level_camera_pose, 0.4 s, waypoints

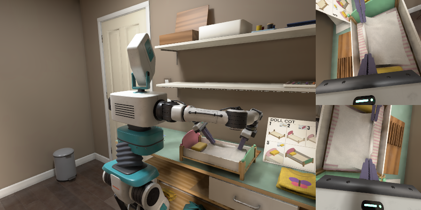R 498 496 1132, -10 90 41, 61 -27 74, 2. L 358 497 1246, 56 82 -15, -61 28 -74, 2. Base. Camera 610, -1 18 98, 100 4 0
R625624533490590541561473574002 L590624561556582485439528426002 B500500500

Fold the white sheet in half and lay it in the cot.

R630632539494589546560466573001 L595632568559580488440533427005
